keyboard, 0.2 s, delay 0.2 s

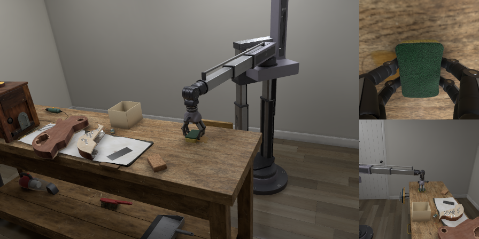R 7 766 1443, 0 100 0, -89 0 45, 53, tips 18 -34 147, 18 35 147, -18 35 147, -18 -33 146. Camera 785, -4 42 91, 100 10 0

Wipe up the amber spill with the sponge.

> d25 r1 s11 x15
